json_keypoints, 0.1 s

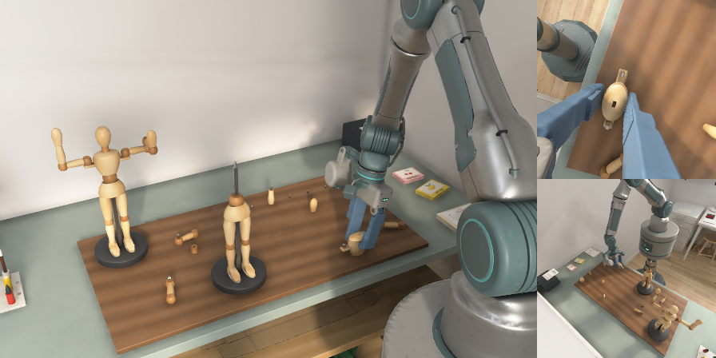R 515 23 49, -7 20 -98, 95 30 0, 35. Camera -488 466 844, 83 -20 -51, -23 -97 0
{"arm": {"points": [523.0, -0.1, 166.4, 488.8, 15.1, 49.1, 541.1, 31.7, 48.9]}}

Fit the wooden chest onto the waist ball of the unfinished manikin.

{"arm": {"points": [523.0, -0.5, 172.1, 490.9, 15.3, 54.8, 539.4, 30.7, 54.6]}}
